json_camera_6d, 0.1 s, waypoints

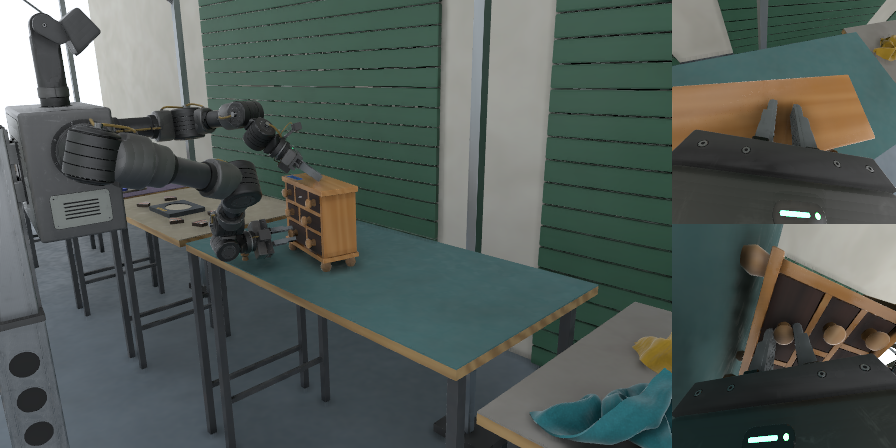R -143 31 1722, 88 -16 45, -29 -92 25, 25. L -57 -144 1661, 79 55 27, 14 27 -95, 20. Base. Camera 574, -3 -96 -27
{"right": {"position": [-0.143, 0.031, 1.722], "rotation": [-0.374, 0.355, 0.857, -0.295, -0.921, 0.253], "gripper": 0.025}, "left": {"position": [-0.057, -0.144, 1.661], "rotation": [0.598, -0.790, -0.132, 0.143, 0.267, -0.953], "gripper": 0.020}, "base": [0.000, 0.000, 0.000]}

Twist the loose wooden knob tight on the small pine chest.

{"right": {"position": [-0.140, 0.033, 1.724], "rotation": [-0.348, 0.426, 0.835, -0.325, -0.890, 0.319], "gripper": 0.035}, "left": {"position": [-0.055, -0.137, 1.665], "rotation": [0.608, -0.782, -0.137, 0.136, 0.272, -0.953], "gripper": 0.020}, "base": [0.000, 0.000, 0.001]}
